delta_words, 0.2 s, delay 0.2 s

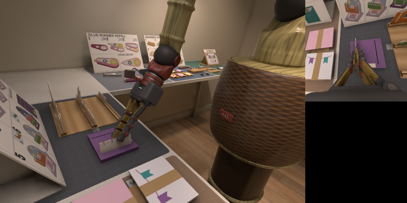R -69 308 416, -44 79 -44, -56 14 81, 1. Camera 356, 3 42 91, 100 -8 0

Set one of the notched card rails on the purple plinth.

R right 1 down 3 near 2 tipaway 5 tipleft 3 close 1
